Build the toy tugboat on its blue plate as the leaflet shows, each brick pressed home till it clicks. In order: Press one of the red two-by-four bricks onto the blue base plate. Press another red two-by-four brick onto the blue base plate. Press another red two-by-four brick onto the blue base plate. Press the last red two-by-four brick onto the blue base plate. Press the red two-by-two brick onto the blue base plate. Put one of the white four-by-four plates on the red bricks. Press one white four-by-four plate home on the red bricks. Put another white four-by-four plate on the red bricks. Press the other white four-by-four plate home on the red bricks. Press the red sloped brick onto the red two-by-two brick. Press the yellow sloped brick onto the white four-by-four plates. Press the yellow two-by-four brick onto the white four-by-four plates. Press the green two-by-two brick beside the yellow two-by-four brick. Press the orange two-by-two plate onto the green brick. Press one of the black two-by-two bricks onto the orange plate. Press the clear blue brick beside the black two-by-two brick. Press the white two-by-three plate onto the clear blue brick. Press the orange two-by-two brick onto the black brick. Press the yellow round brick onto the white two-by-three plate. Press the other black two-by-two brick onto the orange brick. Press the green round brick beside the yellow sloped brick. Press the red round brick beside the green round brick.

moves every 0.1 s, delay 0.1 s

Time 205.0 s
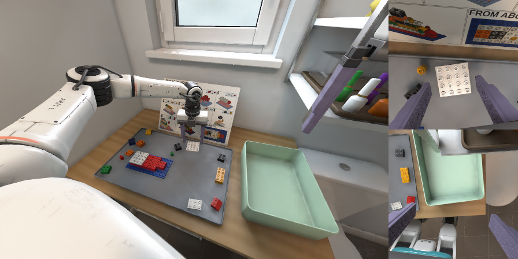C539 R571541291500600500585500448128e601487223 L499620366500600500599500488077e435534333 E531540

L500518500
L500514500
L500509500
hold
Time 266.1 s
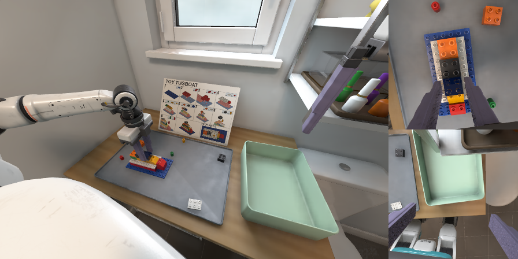C539 R571541291500600500585500448128e601487223 L450611339500600500528500596039e385538303 E531540

L505480496500502500500
L520485483500515500500
L537495470500529500522
L546502462500535500500
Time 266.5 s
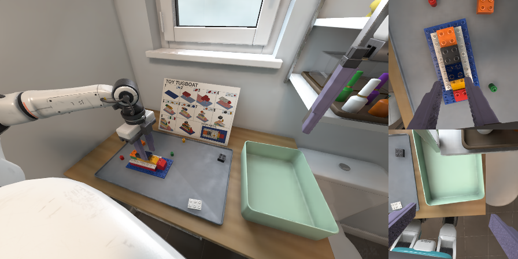C539 R571541291500600500585500448128e601487223 L459605332500600500549500587039e388537307 E531540

L548506460500537500500
L548508459499537500500e541494535
L548508459499537500500e549493536
L548507460499537500500e556494534
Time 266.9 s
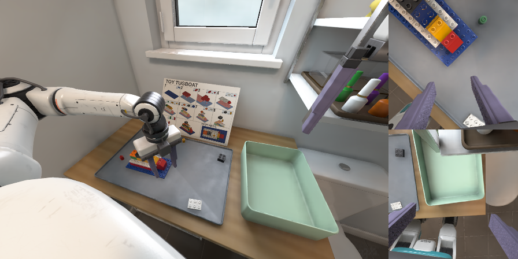C539 R571541291500600500585500448128e601487223 L477608317499600500584500554061e400536318 E531540

L548508460499537499500
L545509463499535499500
L539512467500531499500
L525516479500522499500
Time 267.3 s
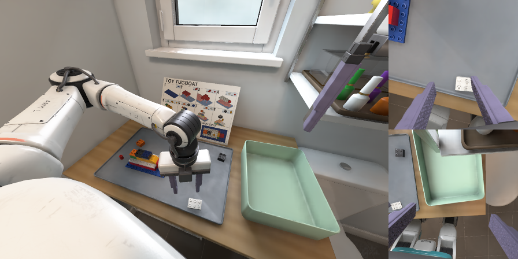C539 R571540291500600500585500448128e601487223 L497610300499600500600501502061e426533331 E531540

L511517491499513499500
L503511499499506499500
hold
L500500500
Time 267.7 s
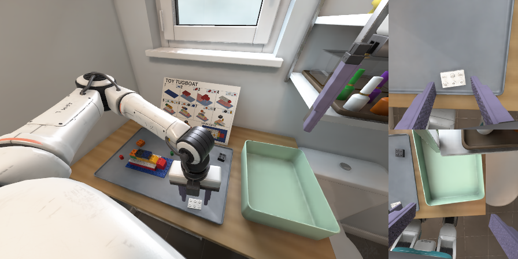C539 R571540291500600500585500448128e601487223 L502616296500600500599500484061e437537333 E531540

hold
L500501500
L499508501
L499515501
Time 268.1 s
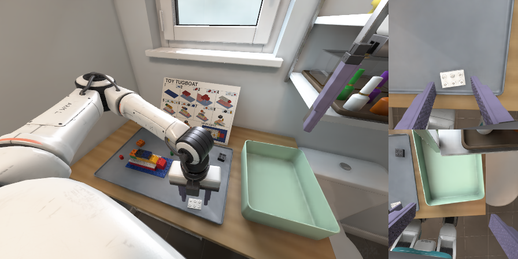C539 R571540291500600500585500448128e601487223 L502616296500600500599500485061e437537333 E531540

L499518500
L500518500
L501514500
L500509500
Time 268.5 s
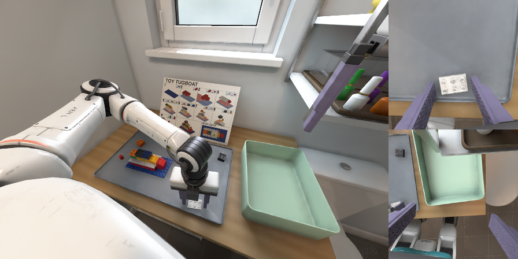C539 R571540291500600500585500448128e601487223 L501624296500600500599500485061e438542333 E531540

hold
hold
L500500500500500500473
hold
hold
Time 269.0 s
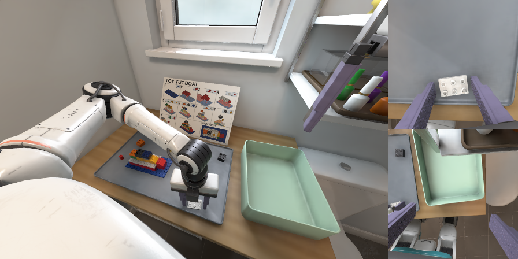C539 R571540291500600500585500448128e601487223 L501625296500600500599500485061e438542333 E531540

hold
hold
hold
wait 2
L503498504
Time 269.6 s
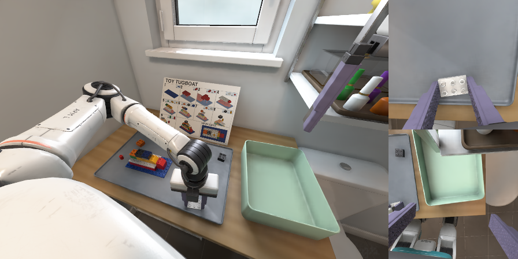C539 R571540291500600500585500448128e601487223 L501625296500600500599500485047e438542333 E531540

L506497507
L507498508
L506500508
L503502505
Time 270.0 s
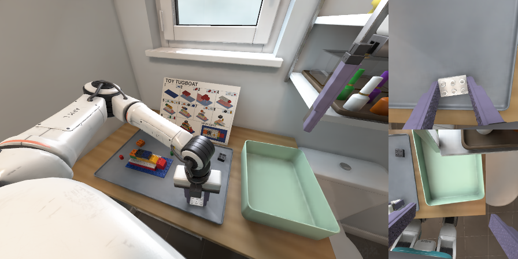C539 R571540291500600500585500448128e601487223 L504625300500600500599500485047e438542334 E531540

hold
L500502500
hold
hold
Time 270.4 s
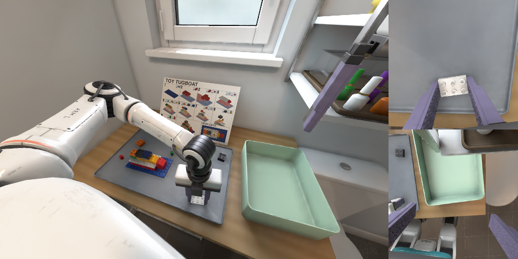C539 R571540291500600500585500448128e601487223 L504625300500600500599500485047e439542334 E531540

hold
L500500500500500500510
L500500500500500500509
hold
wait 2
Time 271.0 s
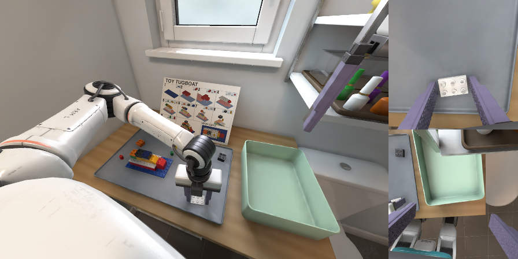C539 R571540291500600500585500448128e601487223 L504625300500600500599500485056e439542334 E531540

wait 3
L500492500500497500500
L500485500500492500500
L500487500500481500500
L500492500500469500500
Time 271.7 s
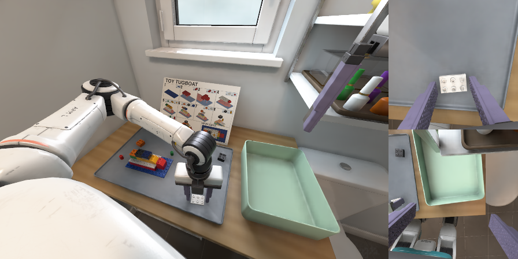C539 R571540291500600500585500448128e601487223 L504621300500600500600500499056e438540334 E531540

L500494500500463500500e500497500
L500493500500461500490e500496500
L500493500500461500500e499498500
L500493500500461500500e499499500
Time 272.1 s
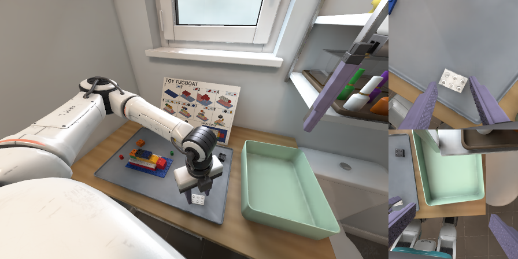C539 R571540291500600500585500448128e601487223 L504618300500600500588500548056e438539334 E531540

L500494500500461500500e500498500
L500494500500461500500
L500494500500462500500
L499495500500466500500
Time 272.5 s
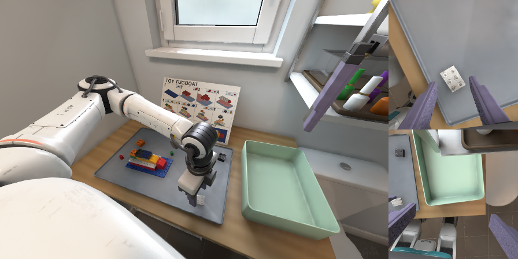C539 R571540291500600500585500448128e601487223 L504615300500600500540500592056e437539333 E531540

L500499500500476500500
L500503500500485500500
L500504500500493500500
hold
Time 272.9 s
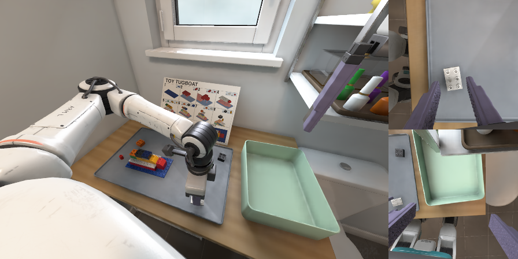C539 R571540291500600500585500448128e601487223 L504616300500600500515500599046e437540333 E531540

hold
hold
L501507500
L501515500
L500519500
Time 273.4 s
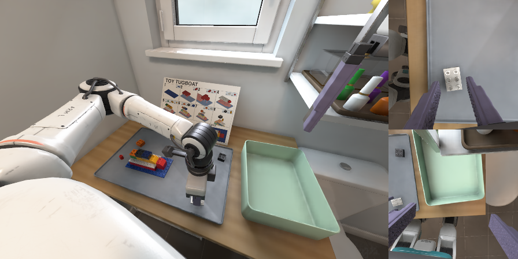C539 R571540291500600500585500448128e601487223 L504617300500600500515500599046e437541333 E531540

L500518500
L500514500
L501509500
hold
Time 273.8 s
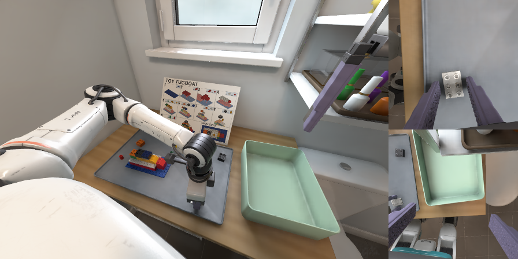C539 R571540291500600500585500448128e601487223 L504625300500600500516500599046e438545333 E531540

hold
L500500500500500500473
hold
hold
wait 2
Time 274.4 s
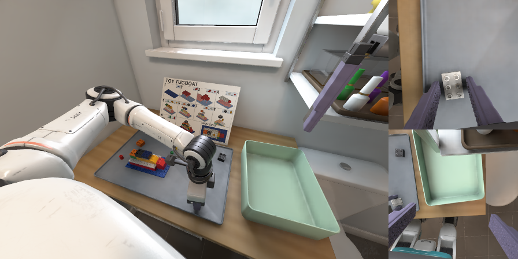C539 R571540291500600500585500448128e601487223 L504626300500600500516500599038e438545333 E531540

hold
hold
hold
L495493504
L488485509
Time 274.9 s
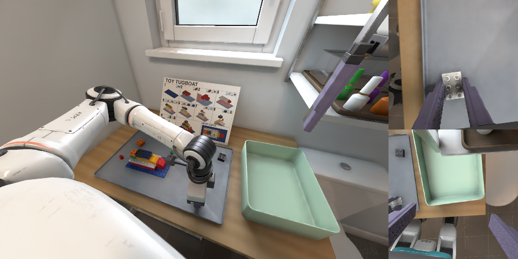C539 R571540291500600500585500448128e601487223 L504625300500600500516500599031e438545333 E531540

L475480518500501500500
L464478526500503500500e449483488
L458478532500504500500e442484482
L455480533500503501500e445490475
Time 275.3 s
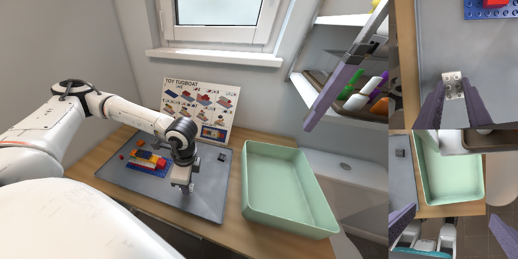C539 R571540291500600500585500448128e601487223 L490615311501600500519500598031e416538328 E531540

L454481533500503501500e449493471
L455480534500503501500
L454480534500504501500
L455482534500504501500
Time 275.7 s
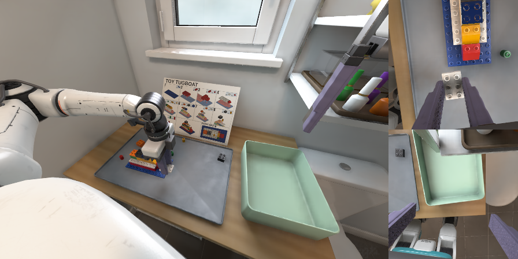C539 R571541291500600500585500448128e601487223 L470607326501600500524500597031e395537314 E531540

L457486533500503501500
L462491529501503501500
L474500520
L486508511500501501500
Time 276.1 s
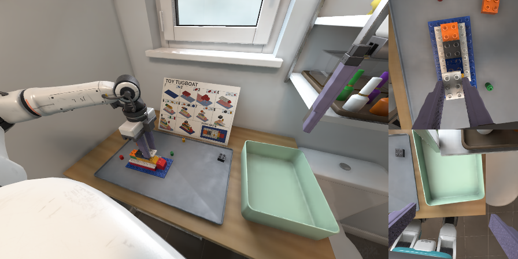C539 R571541291500600500585500448128e601487223 L454603338501600500528500596031e386537304 E531540

L494507504
hold
L500500500501500500500
hold
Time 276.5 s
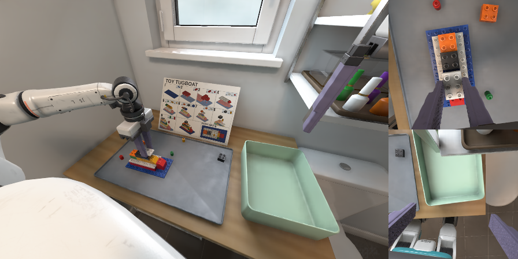C539 R571541291500600500585500448128e601487223 L452605339500600500528500596031e386538304 E531540

L500501500
L500503500
L500505500
L500506500
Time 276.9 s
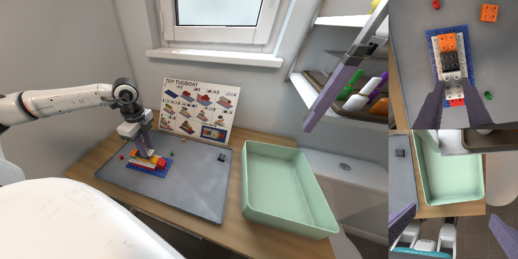C539 R571541291500600500585500448128e601487223 L452606339500600500528500596031e386538304 E531540

L501505500
L501504500
L500503500
hold
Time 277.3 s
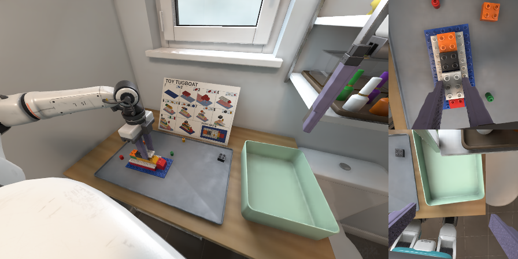C539 R571541291500600500585500448128e601487223 L452607339500600500528500596031e386538304 E531540

hold
L499500500
L499498500
hold
L500500501
L500503501
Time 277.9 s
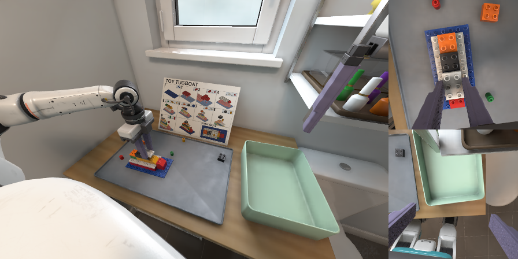C539 R571541291500600500585500448128e601487223 L452607339500600500528500596031e386538304 E531540

L500504500
hold
hold
L500505500
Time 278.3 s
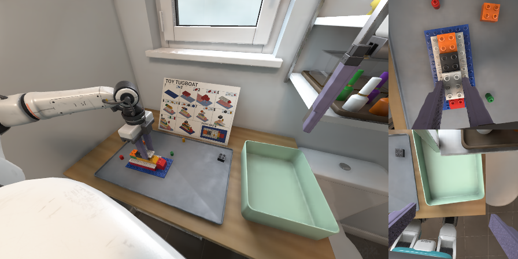C539 R571541291500600500585500448128e601487223 L452608339500600500528500596031e386538304 E531540

L500507500
L500507500
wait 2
L500502500
L500501500499500500510
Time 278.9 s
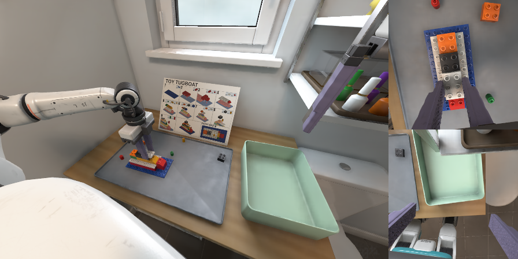C539 R571541291500600500585500448128e601487224 L452608339500600500528500596031e386538304 E531540

L500500500499500500509
hold
hold
hold
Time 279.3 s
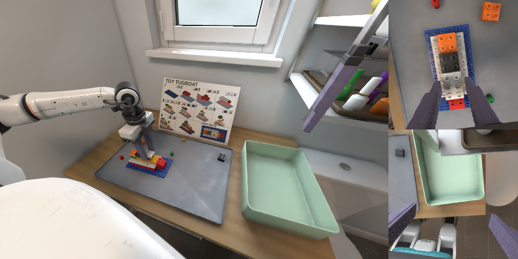C539 R571541291500600500585500448128e601487223 L452608339500600499528501596040e386538304 E531540

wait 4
L499489501
L497478504500501500500
L487476519501503500500
L476483534500505500506
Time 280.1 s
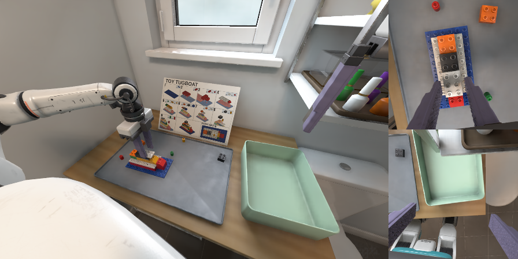C539 R571541291500600500585500448128e601487223 L451604340500600500529500596040e386538304 E531540

L469503543500508500500
L468522546500510500500
L468532544500511500500
L471533540501511500500
